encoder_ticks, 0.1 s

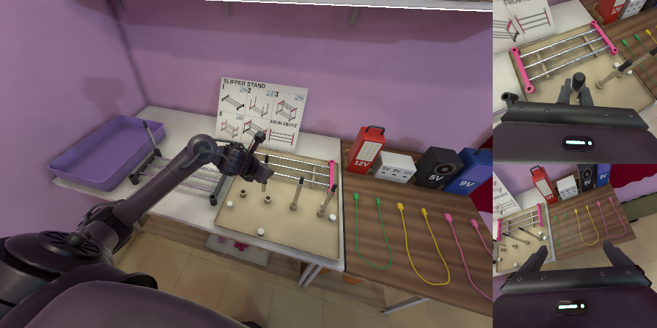R joints 69 117 -47 142 -57 6 -47, 411 -347 344, 67 11 -73, 0 -99 -15, 110. L joints 20 40 -17 113 -62 -44 -103, 566 171 166, 65 -27 -71, -38 -92 0, 15. Torso joints 731. Base. Head 26 45. Camera 127 34 664, 63 31 -71, 44 -90 0
2828,3375,1517,3668,1403,2120,1509,110,2277,2499,1856,3332,1339,1543,878,15,731,0,0,2048,2347,2564

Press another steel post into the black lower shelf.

2829,3375,1518,3668,1403,2120,1509,110,2214,2561,1916,3374,1348,1542,937,0,731,0,0,2048,2347,2564
